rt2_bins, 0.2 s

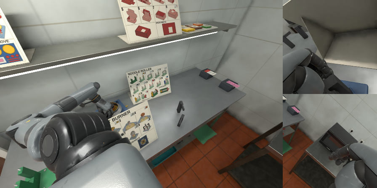R 511 -329 586, 0 0 -100, 100 0 0, 96, tips 17 -13 122, 29 106 123, 6 107 125, -18 107 121. L 166 592 118, -8 -4 -100, -69 73 3, 18, tips 17 -27 123, 25 -62 125, 6 -61 125, -14 -43 57. Base. Head 54 43. Camera 98 68 767, 43 60 -68, 81 -58 0

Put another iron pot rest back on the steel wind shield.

0 128 128 128 128 128 128 0 128 128 128 128 128 128 128 128 128 128 128 128 128 128 134 128 128 128 198 128 131 128 128 125 128 128 125 128 128 128 129 128 128 128 128 128
